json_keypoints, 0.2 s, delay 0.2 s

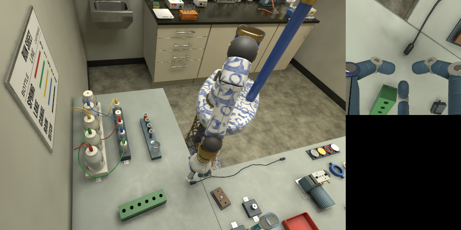R 492 33 886, 6 -3 -100, 70 71 2, 30, tips 0 -23 133, 20 12 133, -20 11 132. Base. Camera 920 17 1706, -64 -20 -74, -43 89 13
{"arm": {"points": [484.3, 36.7, 1005.8, 474.3, 15.4, 885.5, 509.2, 51.0, 886.6], "thumb": [0.0, -22.7, 132.7], "index": [20.2, 11.6, 132.9], "middle": [-19.8, 11.5, 132.5]}, "base": [0.0, 0.0, 0.000]}

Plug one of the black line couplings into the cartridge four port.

{"arm": {"points": [484.1, 41.3, 983.2, 476.2, 19.3, 862.8, 507.9, 58.3, 864.1], "thumb": [0.0, -22.6, 132.7], "index": [20.7, 11.8, 132.2], "middle": [-19.9, 11.5, 132.4]}, "base": [-0.1, 0.1, 0.000]}
